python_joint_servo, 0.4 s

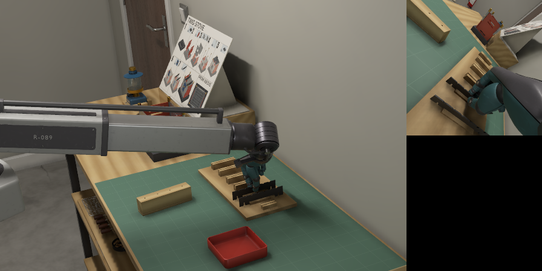R joints 35 79 296 37 -84 -111, 722 -336 36, 11 -4 -99, 37 93 0, 0, tips 15 41 122, 24 53 121, 7 53 123, -8 29 71, -16 29 61. Torso joints 706. Base. Camera -549 -1551 964, 61 68 -39, 71 -69 -9
arm.servo_j([0.610, 1.377, 0.296, 0.653, -1.467, -1.944])
arm.gripper.move(0.000)
arm.move_thumb(0.015, 0.041, 0.122)
arm.move_index(0.024, 0.053, 0.121)
arm.move_middle(0.007, 0.053, 0.123)
arm.move_ring(-0.008, 0.029, 0.071)
arm.move_little(-0.016, 0.029, 0.061)
torso.move(0.706)
base.move(0.000, 0.000, 0.000)

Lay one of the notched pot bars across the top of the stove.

arm.servo_j([0.610, 1.406, 0.292, 0.651, -1.491, -1.926])
arm.move_thumb(0.018, 0.062, 0.112)
arm.move_index(0.022, 0.046, 0.118)
arm.move_middle(0.005, 0.042, 0.117)
arm.move_ring(-0.008, 0.028, 0.065)
arm.move_little(-0.016, 0.030, 0.060)
